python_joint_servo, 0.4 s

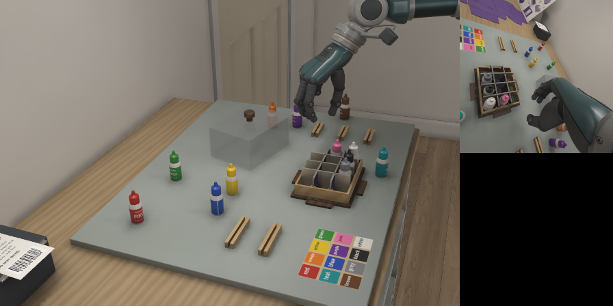R joints 81 85 -83 109 104 -54 -26, 471 -308 122, -1 0 -100, 70 71 0, 33, tips 15 23 125, 24 70 125, 6 71 125, -10 41 65, -21 39 59. Torso joints 634. Base. Camera 222 691 596, 37 -79 -48, -92 -40 -5
arm.servo_j([1.411, 1.487, -1.448, 1.909, 1.819, -0.951, -0.458])
arm.gripper.move(0.033)
arm.move_thumb(0.015, 0.023, 0.125)
arm.move_index(0.024, 0.070, 0.125)
arm.move_middle(0.006, 0.071, 0.125)
arm.move_ring(-0.010, 0.041, 0.065)
arm.move_little(-0.021, 0.039, 0.059)
torso.move(0.634)
base.move(0.000, 0.000, 0.000)

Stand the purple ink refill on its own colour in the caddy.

arm.servo_j([1.435, 1.377, -1.482, 1.506, 1.999, -1.034, -0.804])
arm.move_index(0.024, 0.071, 0.125)
arm.move_ring(-0.010, 0.040, 0.066)
torso.move(0.636)
